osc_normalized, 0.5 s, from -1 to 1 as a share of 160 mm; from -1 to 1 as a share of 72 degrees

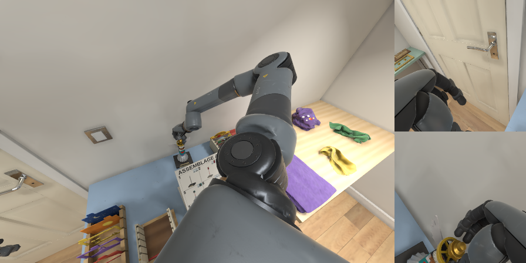R 475 -435 223, -1 -2 -100, 99 -17 0, 38, tips 16 20 123, 26 74 124, 6 74 124, -13 40 67. L 547 209 331, 11 -26 -96, -85 -52 4, 26, tips 17 -17 123, 26 -75 125, 6 -43 75, -13 -40 66. Base. Head -55 45. Camera 97 -67 803, 41 -58 -70, -82 -57 0

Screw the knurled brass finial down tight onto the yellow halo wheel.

[-0.010, -0.004, 0.009, 0.000, 0.000, -0.017, 0.50, 0.000, 0.036, 0.000, -0.005, -0.051, -0.003, 0.000, -0.059, 0.000, 0.000, 0.000, 0.000, 0.000, 0.000, 0.000, 0.000, 0.000, 0.000, 0.47, 0.000, 0.000, 0.000, 0.000, 0.000, 0.000, 0.000, 0.000, 0.000, 0.000, 0.000, 0.000, 0.000, 0.000, 0.000, 0.000, 0.000]
